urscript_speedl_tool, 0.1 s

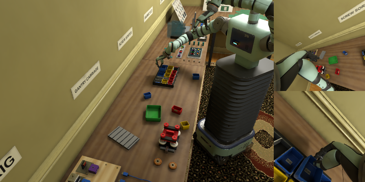R 152 910 1574, 2 100 -4, -93 3 37, 0, tips 12 31 104, 21 42 105, 5 43 105. L 355 471 1223, 1 100 0, 89 0 45, 81, tips 13 10 103, 18 -89 104, 3 -90 105. Base. Camera 985, -3 59 81, 100 4 0

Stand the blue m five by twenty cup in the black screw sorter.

speedl(in_tool([-0.004, 0.012, 0.011, 0.11, -0.29, 0.27]), a=5) # right
rq_move(255) # right
set_thumb([0.000, 0.000, 0.000]) # right
set_index([0.000, 0.000, 0.000]) # right
set_middle([0.000, 0.000, 0.000]) # right
speedl(in_tool([0.000, 0.000, 0.000, 0.00, 0.00, 0.00]), a=5) # left
rq_move(0) # left
set_thumb([0.000, 0.000, 0.000]) # left
set_index([0.000, 0.000, 0.000]) # left
set_middle([0.000, 0.000, 0.000]) # left
set_base([0.000, 0.000, 0.00])
